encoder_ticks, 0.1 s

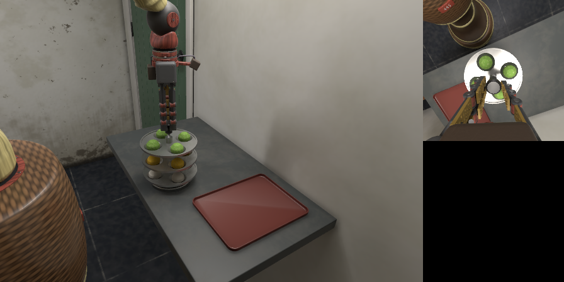R joints -2 2 36 105 -1 38 -147, 494 18 972, -1 -1 -100, 50 87 -1, 34. Torso joints 248. Base. Camera 87 -620 1323, 59 64 -49, 75 -66 4
2020,2070,2454,3242,2039,2476,377,34,248,0,0,2048

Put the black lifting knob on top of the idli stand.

2021,2077,2460,3241,2038,2463,377,26,248,0,0,2048
